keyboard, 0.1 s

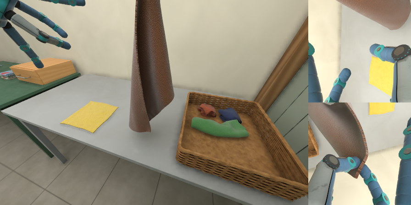R -11 -103 387, -26 91 33, -34 -41 85, 0, tips 0 -8 120, 83 0 119, 0 5 118, -75 0 122. L -217 27 300, 48 67 57, 50 32 -80, 44, tips 0 28 123, 92 0 112, 0 -29 123, -92 0 112. Base. Head 3 35. Camera 501, 0 58 81, 100 0 0

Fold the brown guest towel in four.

L> ring -1 0 -1
